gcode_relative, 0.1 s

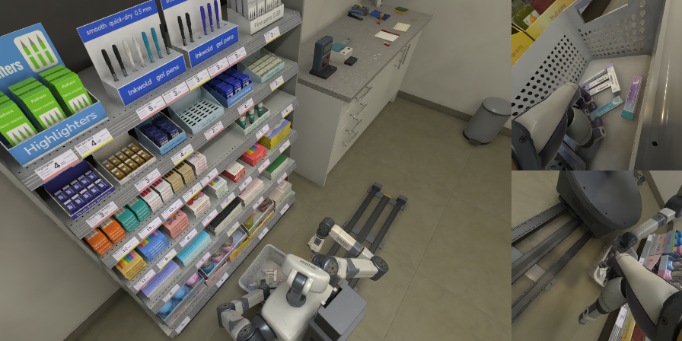R 231 -417 321, 19 -23 -95, -22 94 -28, 72, tips 15 -12 123, 16 105 124, 6 44 74, -10 40 67, -22 39 60. L 356 -123 -1, -5 -7 -100, -83 55 0, 6, tips 18 -31 106, 18 -61 108, 6 -44 67, -10 -40 59, -21 -40 54. Base. Camera -150 353 1965, 50 -42 -75, -67 -74 -3

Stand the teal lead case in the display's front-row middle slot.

T1 G91 G1 X0.0 Y0.0 Z0.0 A0.0 B0.0 C0.0 S71.8
T2 G91 G1 X-0.1 Y0.0 Z3.6 A0.0 B0.0 C0.0 S0.0
